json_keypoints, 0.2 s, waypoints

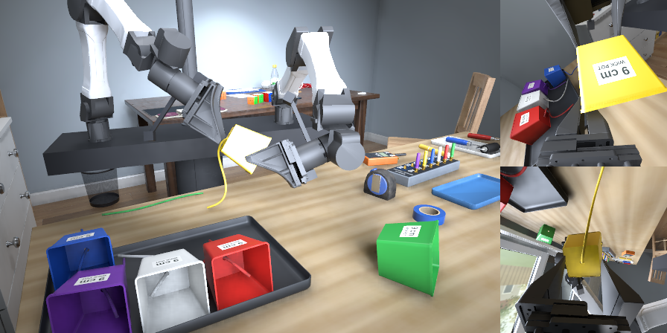R 427 -7 175, 36 73 -58, -93 34 -14, 64. L 494 49 141, -14 -93 -33, -90 26 -36, 1. Camera 1145 -143 364, -90 26 -34, 29 96 -3
{"right": {"points": [384.2, -94.3, 244.9, 466.5, -21.0, 181.5, 388.4, 8.0, 169.5]}, "left": {"points": [510.0, 160.5, 181.1, 484.3, 51.3, 137.2, 503.3, 45.9, 144.7]}}

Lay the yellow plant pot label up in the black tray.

{"right": {"points": [383.9, -88.5, 263.8, 469.7, -22.7, 193.5, 381.1, 7.3, 177.4]}, "left": {"points": [510.1, 161.5, 181.3, 485.1, 52.1, 137.5, 503.1, 47.0, 144.6]}}
